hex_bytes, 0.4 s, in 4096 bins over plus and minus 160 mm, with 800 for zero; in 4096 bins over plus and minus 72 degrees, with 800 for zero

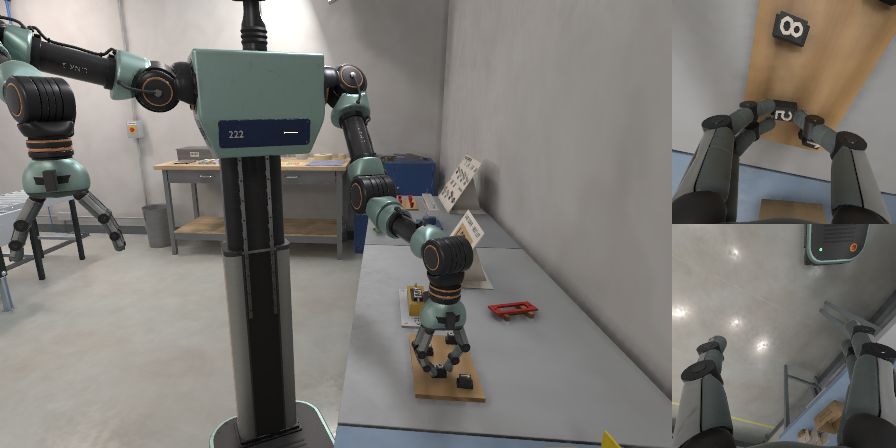R -447 216 652, 0 100 0, 92 0 38, 126, tips 0 -75 146, 12 74 147, -12 74 147. L 203 497 720, 0 100 0, 99 0 13, 19, tips 0 19 145, 12 -18 147, -12 -17 147. Base. Camera 534, 0 27 96, 100 1 0

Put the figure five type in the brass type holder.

8008008008008008000008008008008008008008008008008058027F6800800800FC78007E77F680080D7F98008067F9800800800
